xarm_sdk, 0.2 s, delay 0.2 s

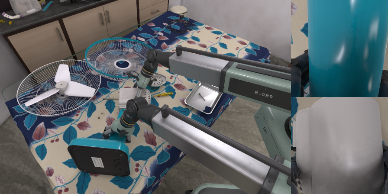R 626 -458 809, 41 31 -86, 8 -95 -30, 120, tips 0 -68 147, 12 68 147, -12 69 147. L 689 -231 792, 46 10 -88, -89 8 -45, 38, tips 0 28 146, 12 -27 147, -12 -27 147. Camera 514 117 1488, 6 -66 -75, -100 -7 -2
right.set_servo_cartesian([626.3, -458.0, 809.2, -160.9, -24.5, -3.2])
right.set_gripper_position(810)
right.move_thumb(0.0, -68.5, 146.7)
right.move_index(11.5, 68.5, 147.2)
right.move_middle(-11.5, 69.1, 147.3)
left.set_servo_cartesian([689.4, -231.4, 791.8, -153.0, 7.1, -91.8])
left.set_gripper_position(253)
left.move_thumb(0.0, 27.5, 145.7)
left.move_index(11.5, -27.1, 146.7)
left.move_middle(-11.5, -27.1, 146.7)

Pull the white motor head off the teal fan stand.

right.set_servo_cartesian([626.2, -459.1, 807.6, -160.9, -24.5, -3.1])
right.set_gripper_position(705)
right.move_thumb(0.0, -33.7, 151.1)
right.move_index(11.5, 35.6, 151.2)
right.move_middle(-11.5, 41.1, 152.5)
left.set_servo_cartesian([689.9, -231.4, 792.0, -153.0, 7.1, -91.8])
left.set_gripper_position(198)
left.move_thumb(0.0, 28.5, 145.7)
left.move_index(11.5, -17.9, 146.7)
left.move_middle(-11.5, -17.9, 146.7)
